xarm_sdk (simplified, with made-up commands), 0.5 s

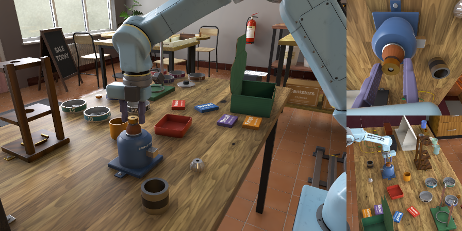R 569 104 136, 0 1 -100, -97 -23 0, 36. Camera 181 581 401, 48 -79 -39, -86 -51 -1
arm.set_servo_cartesian([569.3, 104.0, 136.3, -180.0, 0.7, -76.5])
arm.set_gripper_position(430)

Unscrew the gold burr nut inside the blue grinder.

arm.set_servo_cartesian([574.8, 121.2, 135.8, -180.6, 0.5, -137.8])
